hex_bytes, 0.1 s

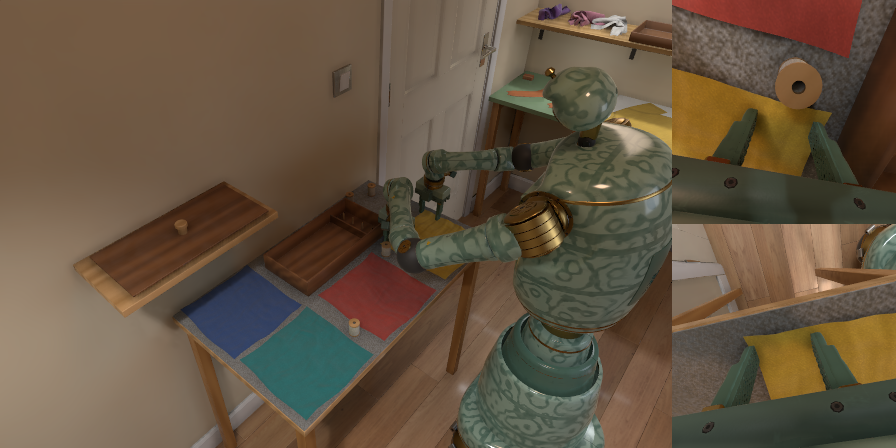R 298 1092 1392, -1 100 0, 75 1 -67, 55. L 163 1093 1237, 0 100 -1, -74 0 67, 55. Base. Camera 1106, -2 63 78, 100 3 0

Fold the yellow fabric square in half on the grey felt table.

7FF7FB8098008008007FD8008008008008008007FC800800800
